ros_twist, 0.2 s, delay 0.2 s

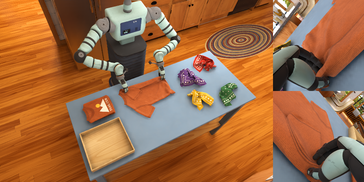R 455 -221 856, 3 0 -100, 100 0 3, 18, tips 13 24 104, 18 55 105, 4 54 105. L 463 117 856, 4 0 -100, -100 0 -4, 19, tips 12 -23 105, 18 -55 105, 3 -55 105. Base. Camera 1256 -542 2098, -50 27 -82, 44 90 3

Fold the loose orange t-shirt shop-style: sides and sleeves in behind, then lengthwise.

right_twist: {linear: {x: -0.013, y: -0.003, z: -0.003}, angular: {x: 0.00, y: 0.00, z: 0.00}}
right_gripper: {position: 0.033}
right_thumb: {thumb_x: 0.000, thumb_y: 0.000, thumb_z: 0.000}
right_index: {index_x: 0.000, index_y: 0.008, index_z: 0.000}
right_middle: {middle_x: 0.000, middle_y: 0.011, middle_z: -0.002}
left_twist: {linear: {x: -0.012, y: -0.002, z: 0.000}, angular: {x: 0.00, y: 0.00, z: 0.00}}
left_gripper: {position: 0.034}
left_thumb: {thumb_x: 0.000, thumb_y: 0.013, thumb_z: -0.001}
left_index: {index_x: 0.000, index_y: -0.019, index_z: 0.000}
left_middle: {middle_x: 0.000, middle_y: -0.016, middle_z: 0.002}
cmd_vel: {linear: {x: 0.000, y: 0.000}, angular: {z: 0.00}}
